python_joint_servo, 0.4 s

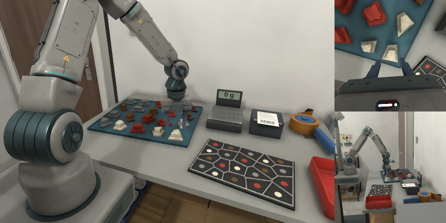R joints -11 32 -38 119 31 39 -74, 469 -145 70, 0 0 -100, 46 -89 0, 55. Torso joints 525. Base. Camera -179 -363 455, 84 33 -43, 36 -93 -1
arm.servo_j([-0.196, 0.554, -0.659, 2.073, 0.534, 0.687, -1.290])
arm.gripper.move(0.055)
torso.move(0.525)
base.move(0.000, 0.000, 0.000)

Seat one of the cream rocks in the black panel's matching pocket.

arm.servo_j([-0.143, 0.614, -0.592, 2.082, 0.592, 0.617, -1.335])
